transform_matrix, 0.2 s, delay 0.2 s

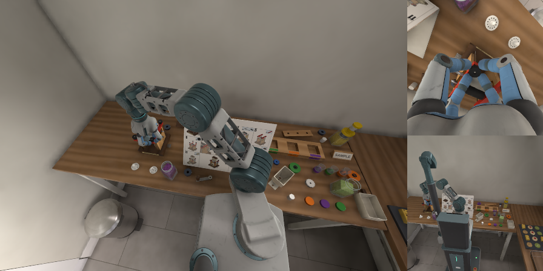R 364 502 159, 0 1 -100, 19 98 1, 26, tips 0 -23 156, 22 0 156, 0 22 156, -22 0 156. Base. Head 10 55. Camera 11 176 767, 56 10 -82, 17 -98 0
matrix: -0.982 0.191 0.001 0.364 0.191 0.982 0.005 0.502 0.000 0.005 -1.000 0.159; gripper: 0.026; thumb: 0.000 -0.023 0.156; index: 0.022 0.000 0.156; middle: 0.000 0.022 0.156; ring: -0.022 0.000 0.156
base: 0.000 0.000 0.000
head: 0.175 0.961

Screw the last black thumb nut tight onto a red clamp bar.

matrix: -0.753 -0.659 -0.001 0.364 -0.659 0.753 -0.004 0.502 0.003 -0.002 -1.000 0.159; gripper: 0.024; index: 0.022 0.000 0.157; middle: 0.000 0.021 0.156; ring: -0.021 0.000 0.155
